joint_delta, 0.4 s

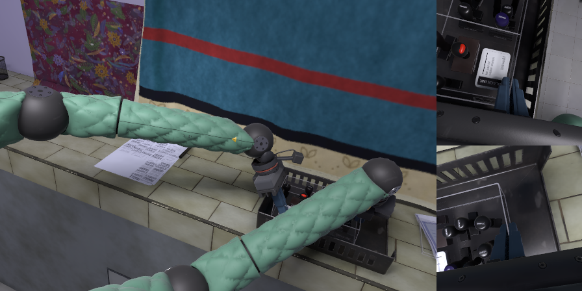R joints 52 6 39 74 -12 -98 140, 950 -643 65, 44 0 -90, 0 -100 0, 3. L joints 87 -15 -100 44 -68 56 -38, 879 -447 64, 0 -50 -87, -100 0 0, 3. Torso joints 666. Camera 95 -536 685, 81 30 -50, 40 -91 9

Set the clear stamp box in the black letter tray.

R492498506496504512497497 L488497499490498499488497
